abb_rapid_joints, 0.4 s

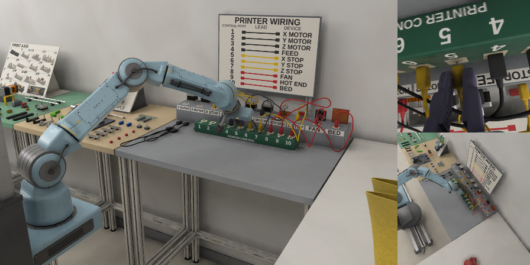R joints 15 51 -37 68 58 58 -90, 718 -345 915, 66 -1 -75, -1 100 -2, 12. Torso joints 399. Base. Camera -639 -989 1419, 80 49 -34, 52 -86 -1
MoveAbsJ [14.7,51.4,-37.3,68.2,57.5,57.6,-90.5], vmax, fine, tool0;
g_MoveTo 11.5;
Set_torso [399.0];
Set_base [0.0,0.0,0.0];

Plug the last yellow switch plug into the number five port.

MoveAbsJ [14.7,50.9,-37.9,66.8,55.7,59.0,-88.8], vmax, fine, tool0;
g_MoveTo 0.0;
